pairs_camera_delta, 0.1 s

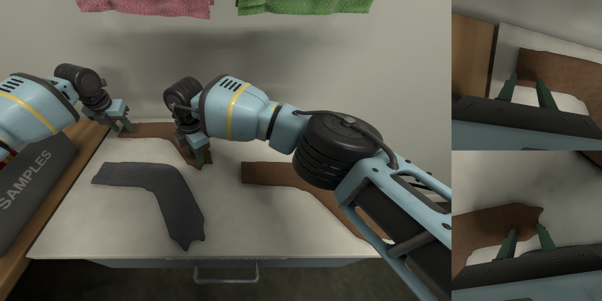R -94 18 541, -1 67 74, 60 59 -53, 41. L -373 -81 618, 1 47 88, 100 -2 0, 41. Base. Head 0 48. Camera 1220, 0 -67 -74

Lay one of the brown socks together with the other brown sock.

R: position x=+0 y=+0 z=+0 | L: position x=-1 y=-4 z=+9 rotation rx=+0.3 ry=-0.2 rz=+0.1 | base forward=+0 left=+0 turn_left=+0.0
